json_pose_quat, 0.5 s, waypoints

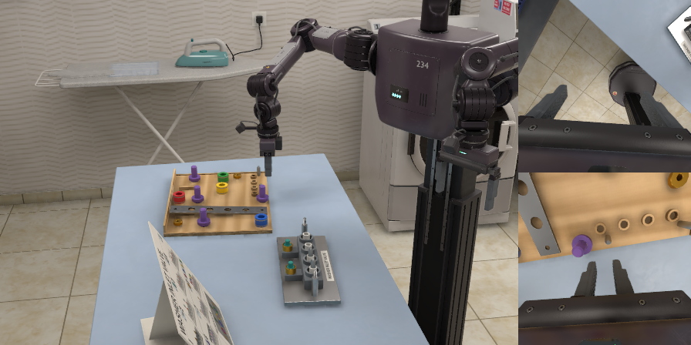R 256 -436 956, 0 0 -100, -71 -71 0, 24. L 400 344 1197, 0 0 -100, 0 -100 0, 110. Base. Camera 1603 1032 1861, -60 -68 -42, -74 67 -2
{"right": {"position": [0.256, -0.436, 0.956], "rotation": [0.001, -0.924, 0.383, 0.002], "gripper": 0.024}, "left": {"position": [0.400, 0.344, 1.197], "rotation": [0.000, 1.000, 0.000, -0.001], "gripper": 0.110}, "base": [0.000, 0.000, 0.000]}

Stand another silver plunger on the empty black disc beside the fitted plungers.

{"right": {"position": [0.180, -0.570, 0.929], "rotation": [-0.001, -0.924, 0.382, 0.001]}}
